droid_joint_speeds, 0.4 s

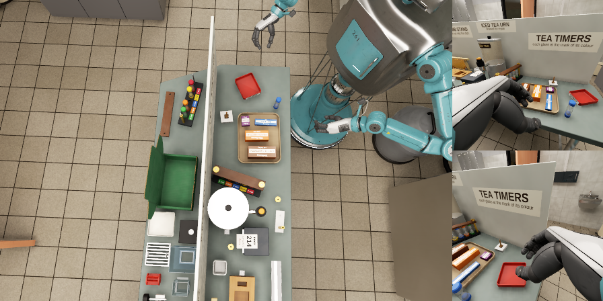R joints -11 78 -13 137 21 -41 110, 403 -267 239, 27 58 -76, 91 -42 0, 26, tips 15 26 124, 24 67 126, 7 67 126. L joints 14 68 -40 137 30 -40 86, 369 163 219, 4 -64 -77, -100 -5 0, 37, tips 15 -20 125, 24 -73 126, 6 -73 125. Torso joints 409. Base. Camera 960 353 1504, -12 -21 -97, -87 50 0

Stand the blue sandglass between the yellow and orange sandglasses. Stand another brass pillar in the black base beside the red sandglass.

[-0.01, 0.01, 0.00, -0.01, 0.00, 0.01, 0.00, 0.73, 0.000, 0.000, 0.000, 0.000, 0.000, 0.000, 0.000, 0.000, 0.000, 0.01, -0.01, 0.00, 0.00, 0.00, -0.01, 0.00, 0.61, 0.000, 0.000, 0.000, 0.000, 0.000, 0.000, 0.000, 0.000, 0.000, 0.000, 0.123, 0.290, -0.385]
